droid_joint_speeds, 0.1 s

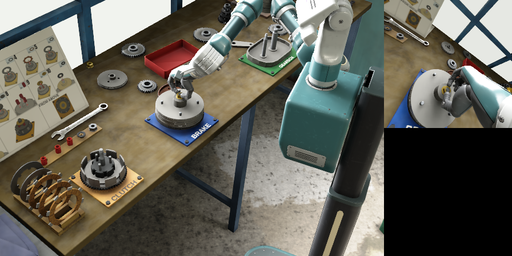R joints 110 40 -115 124 -120 83 -68, 498 -102 955, 0 1 -100, 91 -40 0, 6, tips 18 32 106, 20 61 108, 6 44 66, -10 40 59, -21 39 53. Torso joints 664. Base. Camera -76 1145 2044, 29 -69 -67, -91 -42 3

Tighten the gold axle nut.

[-0.05, -0.58, 0.03, -0.66, 0.95, 0.81, 1.62, 1.00, 0.000, 0.000, 0.000, 0.000, 0.000, 0.000, 0.000, 0.000, 0.000, 0.000, 0.000, 0.000, 0.000, 0.000, 0.000, -0.004, 0.000, 0.000, 0.00]
